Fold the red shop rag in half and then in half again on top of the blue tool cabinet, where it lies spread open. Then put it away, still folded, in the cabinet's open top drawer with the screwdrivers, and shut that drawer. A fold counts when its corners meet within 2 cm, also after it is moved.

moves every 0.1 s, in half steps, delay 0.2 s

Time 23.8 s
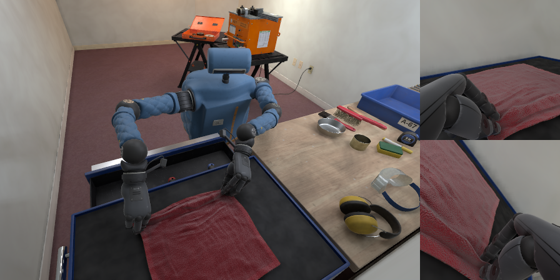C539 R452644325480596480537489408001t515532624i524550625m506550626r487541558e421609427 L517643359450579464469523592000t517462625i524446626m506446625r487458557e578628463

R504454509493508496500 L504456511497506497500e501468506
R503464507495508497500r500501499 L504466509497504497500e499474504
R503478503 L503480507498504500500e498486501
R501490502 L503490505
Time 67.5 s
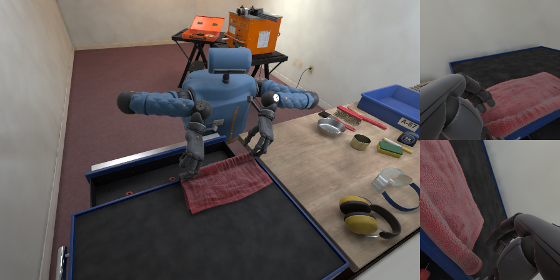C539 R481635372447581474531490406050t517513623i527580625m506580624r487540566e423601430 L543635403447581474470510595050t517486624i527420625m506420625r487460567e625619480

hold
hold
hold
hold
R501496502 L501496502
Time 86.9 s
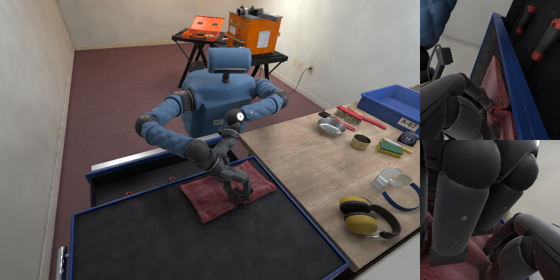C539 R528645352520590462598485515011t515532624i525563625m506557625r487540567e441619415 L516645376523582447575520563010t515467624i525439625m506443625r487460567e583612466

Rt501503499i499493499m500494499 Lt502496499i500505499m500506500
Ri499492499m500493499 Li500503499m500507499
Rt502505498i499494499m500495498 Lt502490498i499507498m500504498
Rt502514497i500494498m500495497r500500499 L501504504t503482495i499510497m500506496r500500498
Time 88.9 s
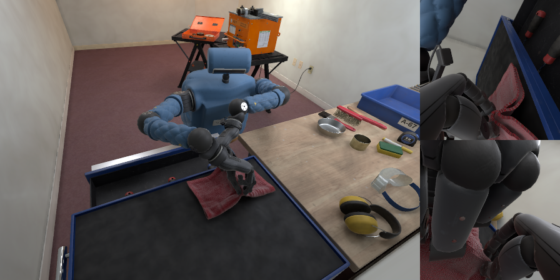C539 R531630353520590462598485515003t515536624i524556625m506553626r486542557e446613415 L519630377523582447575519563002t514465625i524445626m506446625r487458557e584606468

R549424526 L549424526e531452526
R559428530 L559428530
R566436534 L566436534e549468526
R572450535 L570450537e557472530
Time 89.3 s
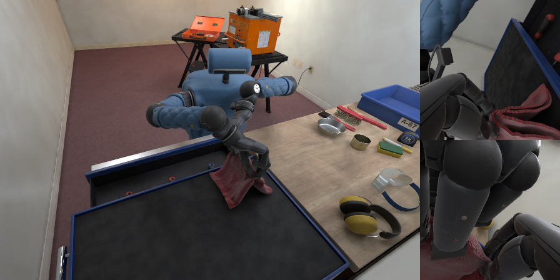C539 R542614358520591462598485515003t515536624i524556625m506553626r486543556e457603416 L529614382523582447575520563002t514465625i524445626m506446625r486458556e592596474

R572464537 L572462537
R563478531 L564476533
R550488524 L551486526
R534492520 L532494520
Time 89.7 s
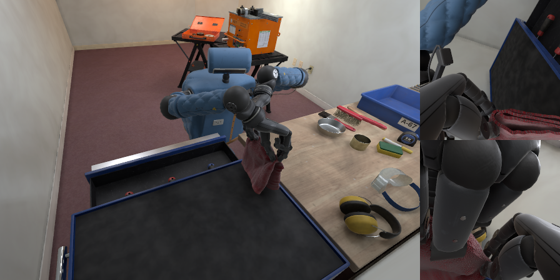C539 R555606365520591462598485515003t515536624i524556625m506553626r486543556e467598418 L543606389522582447575520563002t514465625i524445626m506446625r486458556e603591479

R521496515 L519496515
R508498508 L510498509
R503498505
hold
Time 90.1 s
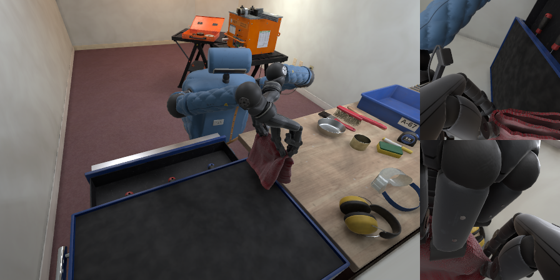C539 R562605368520590462598485515003t515536624i524556625m506553626r486543556e474596420 L550605392522582447575520563002t514465625i524445626m506446625r486458556e611592483

R500498502
hold
hold
L499496504
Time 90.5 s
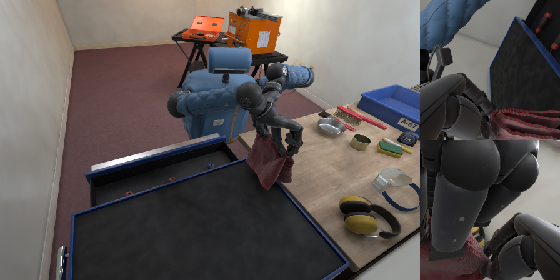C539 R563605368520590462598485515003t515536624i524556625m506553626r486543556e474596420 L550605392522582447575520563002t514465625i524445626m506446625r486458556e611592483

hold
hold
hold
hold
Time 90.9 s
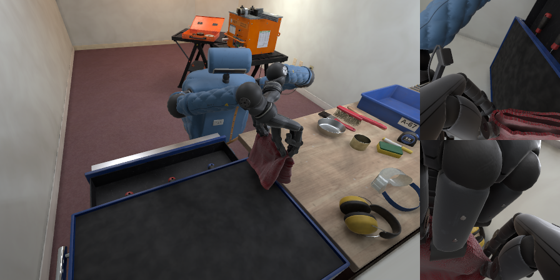C539 R563605368520590462598485515003t515536624i524556625m506553626r486543556e474596420 L550605392522582447575520563002t514465625i524445626m506446625r486458556e611592483

hold
hold
hold
hold
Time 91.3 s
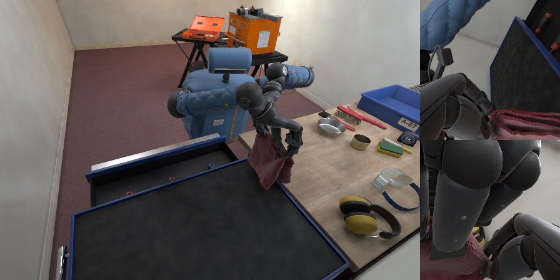C539 R562605368520590462598485515003t515536624i524556625m506553626r486543556e474597420 L550605392522582447575520563002t514465625i524445626m506446625r486458556e611592483

hold
hold
hold
hold
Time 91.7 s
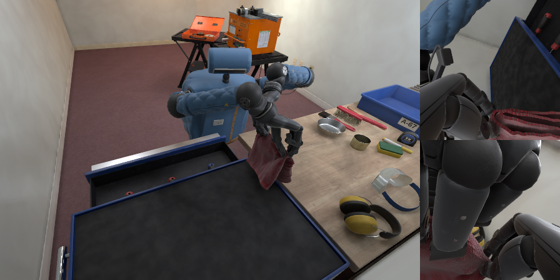C539 R562605368520590462598485515003t515536624i524556625m506553626r486543556e474597420 L550605392522582447575520563002t514465625i524445626m506446625r486458556e611592483

hold
hold
hold
hold
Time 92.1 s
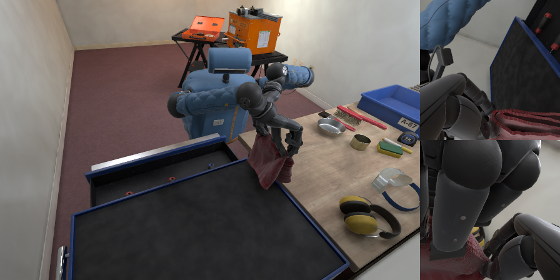C539 R562605368520590462598485515003t515536624i524556625m506553626r486543556e474597420 L550605392522582447575520563002t514465625i524445626m506446625r486458556e611592483

hold
R514498509 L514496509
R531498517 L531498517
R551498528e542492512 L551498528
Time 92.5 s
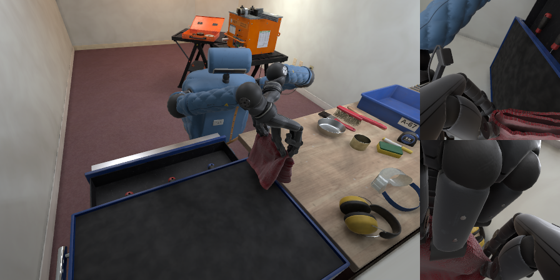C539 R563605368520590462598485515003t515536624i524556625m506553626r486543556e474597420 L550605392523582447575520563002t514465625i524445626m506446625r486458556e611592483

R564500533 L564500535e554508531
R572504537 L572504537
R570514537 L570512537
R558528532 L561526530
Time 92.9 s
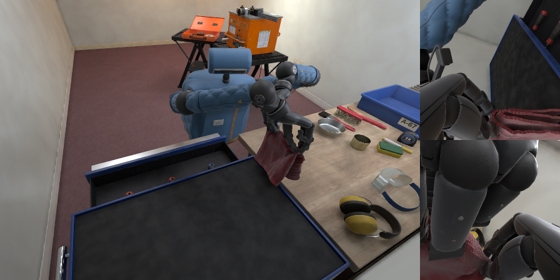C539 R577606375519591462598485515003t515536624i524556625m506553626r486543556e484595423 L564606399522582447575520563002t514465625i524445626m506446625r486458556e624593491

R544538522 L546538525
R522546513 L522546513
R497548503 L498548501e510516500
R470544489e464518479 L470542489e490508483
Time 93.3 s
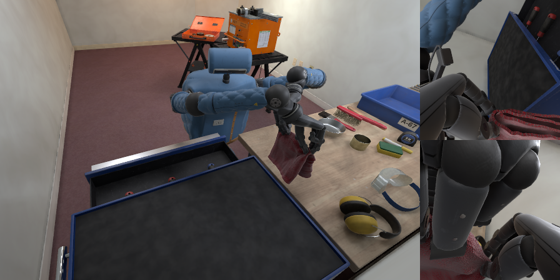C539 R587613379519591462598485515003t515536624i524556625m506553626r486543556e490597423 L575613404522582447575520563002t514465625i524445626m506446625r486458556e633598496

R447538480 L447536480
R431532472 L431534472
R422532466 L421532467
R416530462 L418530465
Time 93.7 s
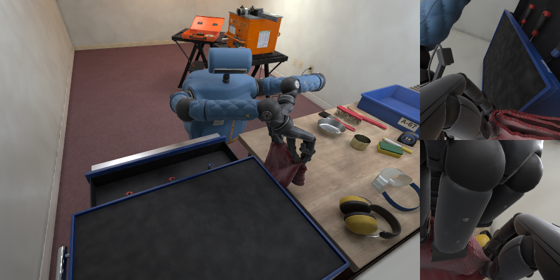C539 R577624375520590462598485515003t515536624i524556625m506553626r486543556e477602418 L565623399522582448575520563002t514465625i524445626m506446625r486458556e629601490

R414530464e435526487 L414528464e430506449
R414528464e438522492 L412528463
R416528464 L413528466
R418528465 L418528465
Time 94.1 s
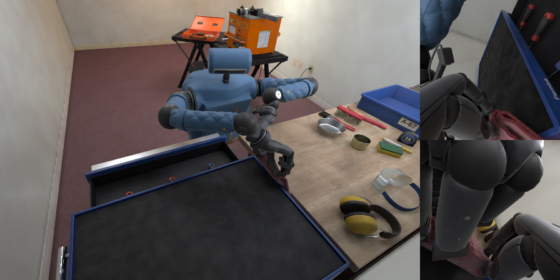C539 R559631366520590462598485515003t515536624i524556625m506553626r486543556e461607415 L546631390523582448575519563002t514465625i524445626m506446625r486458556e614602479

R420526463 L422526466
R426522466 L425520468
R431518470e467520503 L429518471498500500500
R438514473e472514504 L436516475
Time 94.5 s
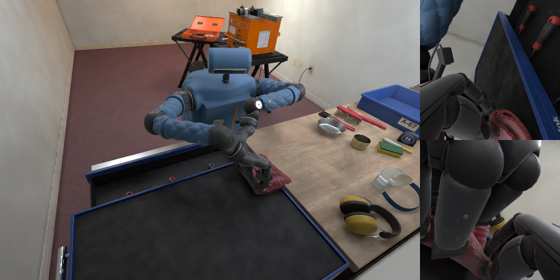C539 R541638358520590462598485515003t515536624i524556625m506553626r486543556e449614414 L529637382523582448575519563002t514465625i524445626m506446625r486458556e597606470

R446514477 L446514477
R459512482 L457510484
R470508487 L468506488
R481502494 L481502494
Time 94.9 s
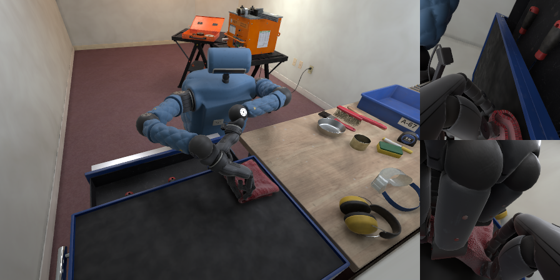C539 R528642352520590462598485515003t515536624i524556625m506553626r486543556e442617415 L516641376523582448575519563002t514465625i524445626m506446625r486458556e582610467

R490502498 L490500500
R498500501 L496498501
R500498502
L501496504
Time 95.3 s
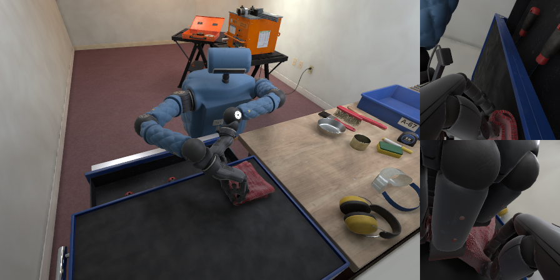C539 R525642351520590462598485515003t515536624i524556625m506553626r486543556e441618415 L513642375523582447575519563002t514465625i524445626m506446625r486458556e579611466

hold
Lt505475491i499512495
Rt503515494i500495497m500496496r500499502 Lt504484494i500505497m500504496r500500502
Rt502499498i501507499m500509498r500499505 Lt503501498i501491500m500492499r500502506
Rt502487499i501514500m500517499r500497508 Lt502513499i501485500m500483499r500501507
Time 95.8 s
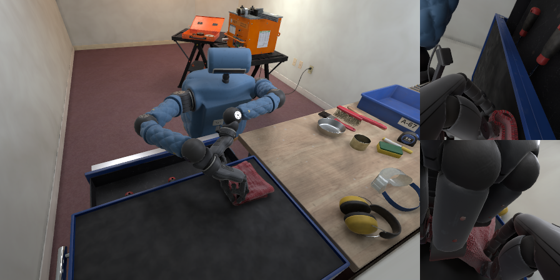C539 R525642351520590462598485515003t515536624i524557625m506554625r486543557e441618415 L513642375523582447575519563003t514465624i524444625m506446625r486458557e578611466

Rt501484500i501515500m500517500r500499506 Lt502515500i501485499m500483500
Rt501485500i501513500r500499505 Lt502515500i501489499m500488500r500501505
Rt500494500i501509500m500504500r500500503 Lt502511499i500496499m500496500
Rt500499500 Li500499500
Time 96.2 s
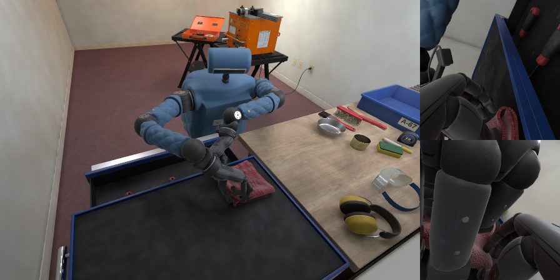C539 R525642350520590462598485515033t517522623i526572624m506572624r487541564e441618415 L513642375523582447575519563032t516477623i526428624m506428624r487459564e578611466

Lt501505500m500501500r500500501
Ri500501500
Rt500501500i500499500 L501496504t500501501
R496484501 L503484505t500499501e497492503
R492472498t500497500i500501500m500503500 L505472505t501502501i500498500m500497500
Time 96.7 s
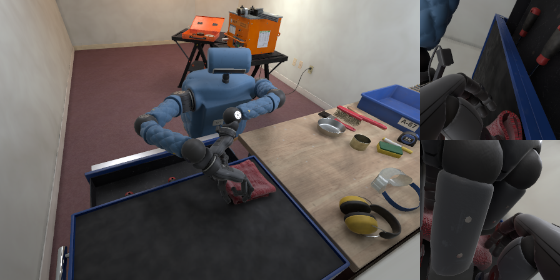C539 R525642350520590462598485515037t517521623i526576624m506572624r487541566e441618415 L513642375523582447575519563039t517483623i526427624m506428624r487460567e578611466

R488466497t500497500i500500501 L511462507t500501500
R486466499 L518460512t500499500i500498500
R484468498i500499500 L533462518
R485472501500500502500t500497500i500502499m500503500 L548466525t499501500i500496500m500497500
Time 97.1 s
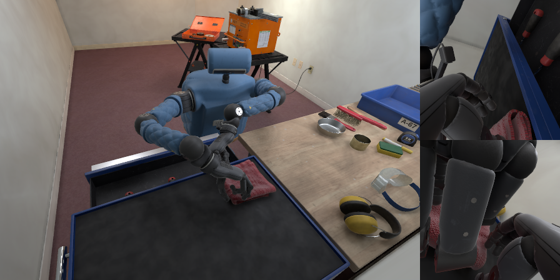C539 R523637349520590462598485515040t517519623i526576625m506575624r487541566e441616415 L514636375523582447575519563042t517484624i526426624m506425624r487460567e580607468

R488478507501496504500t500491500i501508499m500508500 L567474532502502500500t500508500i501491500m500491500
R489484514504490507500t500490500i501509500m500509500 L580482535504504499500t500509500i501491500m500491500e582490517
R489488520507484512500t500493500 L588488537508504500500e583494521
R488490526509482514500 L592492538510506500500e581500523
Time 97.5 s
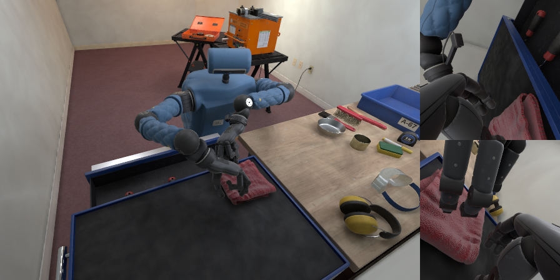C539 R520633349519591463598486516046t517516623i526579624m506578624r487541566e442615416 L524630380523582447576519562047t517485624i526421625m506421625r487460567e591604470

R489494528511486513500 L594496536510504500500i500499500
R490496526512490509500 L593496534508500502500
R492496527510492509500 L588498535507500504500
R492498525510496509500e510490502 L585496532507500504500
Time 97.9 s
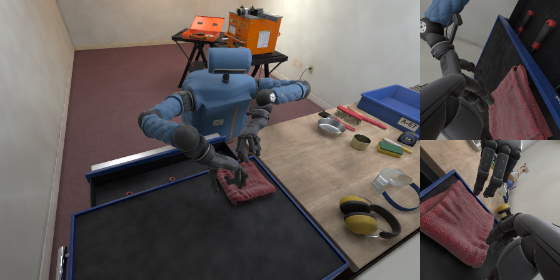C539 R517631355514595473596494528059t517509623i527585625m506585624r487541566e446612415 L547629388521585452578515561059t517492624i527416625m506415624r487460567e614604478

R495498521509498506500 L566498525506500501500
R496498516507500504500 L543498518504500501500
R498498510 L522496511e512500509
hold
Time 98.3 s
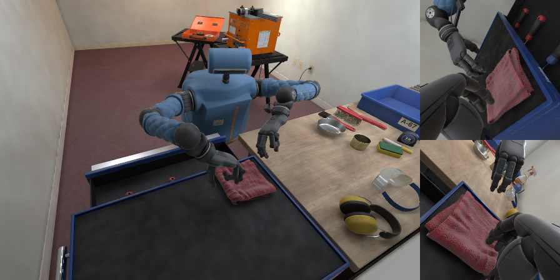C539 R515631359510597479595496530060t517509623i527585625m506585624r487541566e446610416 L562629394519588456578514561060t517492624i527415625m506415624r487460567e624606483

R501496504
hold
hold
hold
